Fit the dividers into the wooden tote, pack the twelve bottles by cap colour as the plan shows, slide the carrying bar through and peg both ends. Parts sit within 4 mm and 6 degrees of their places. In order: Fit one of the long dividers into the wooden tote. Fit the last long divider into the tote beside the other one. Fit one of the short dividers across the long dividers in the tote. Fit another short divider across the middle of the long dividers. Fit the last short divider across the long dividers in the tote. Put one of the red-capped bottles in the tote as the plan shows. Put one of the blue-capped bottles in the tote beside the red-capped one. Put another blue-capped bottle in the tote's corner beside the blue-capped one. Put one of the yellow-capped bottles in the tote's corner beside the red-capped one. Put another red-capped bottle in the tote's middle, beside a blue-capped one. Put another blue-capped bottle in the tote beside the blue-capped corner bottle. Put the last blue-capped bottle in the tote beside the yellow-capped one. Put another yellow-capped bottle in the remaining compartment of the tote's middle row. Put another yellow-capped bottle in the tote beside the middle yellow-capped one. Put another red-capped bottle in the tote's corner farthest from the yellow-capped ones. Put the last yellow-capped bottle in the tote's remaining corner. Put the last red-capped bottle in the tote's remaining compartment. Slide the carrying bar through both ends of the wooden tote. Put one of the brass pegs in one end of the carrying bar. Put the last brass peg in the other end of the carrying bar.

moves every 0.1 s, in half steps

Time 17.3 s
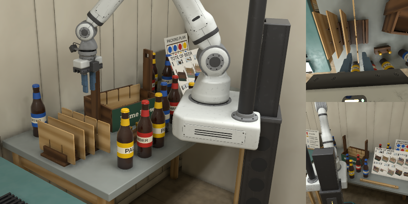C520 R440620600500600500561500580026e507497597

hold
hold
R500500500
R500504500
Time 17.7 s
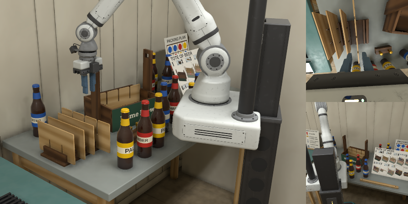C520 R440620600500600500561500579026e507497597

R497520503
R493540507
R490566510
R490582510501500499500
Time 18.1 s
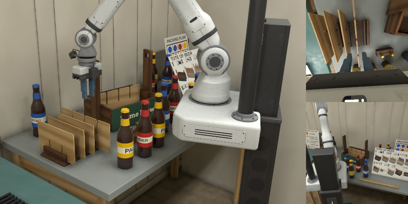C520 R439628601500600500561500579026e501500598

R494588505
R497582503
R499574501
R501564501
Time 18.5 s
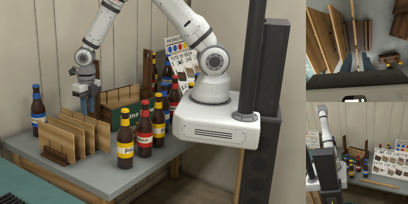C520 R438643602501600500561499579026e489510599

R500554500
R501542499
R500524500
hold
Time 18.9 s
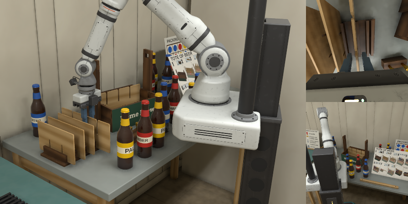C520 R438654602501600500561499579026e484515599

hold
R500498500500500500473
R500500500
hold
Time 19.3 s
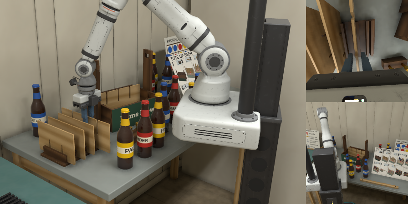C520 R438654602501600500561499579021e484515599

hold
hold
hold
hold
hold
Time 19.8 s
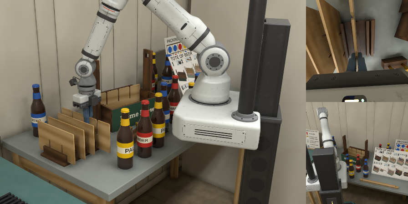C520 R438654602501600500561499579004e484515599

R501478499
R501454499
R501432501500498500500
R506420503500492500500
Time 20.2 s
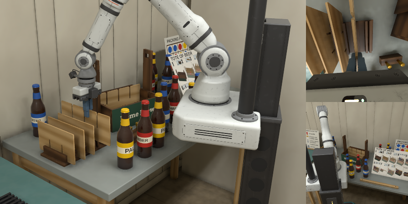C520 R439645602501600500560499580004e489510599

R517408512500484500500
R532400522500476500500
R546400534500470500500
R551404543500466500500
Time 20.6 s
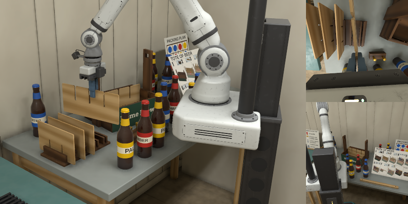C520 R445625607500600500545500589004e504498600

R554410548500464500500
R556414554500462500500
R555420558501460499500
R551426562501460499500
